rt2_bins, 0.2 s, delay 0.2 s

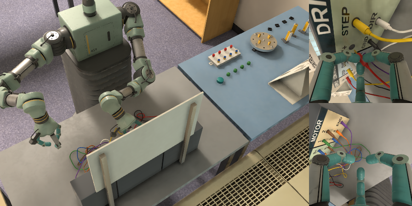R 496 -447 1090, 25 4 -97, -96 -14 -26, 26, tips 0 -21 133, 18 11 132, -18 11 132. L 622 -92 978, 72 27 -64, -35 -66 -66, 9, tips 0 14 132, 9 -5 132, -12 -7 132. Base. Camera 1300 -538 2317, -49 37 -79, 57 82 3

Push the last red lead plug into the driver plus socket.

0 128 128 128 128 128 128 208 128 128 128 128 128 128 128 128 128 129 128 128 128 128 128 255 128 128 128 128 128 128 128 128 128 128 128 128
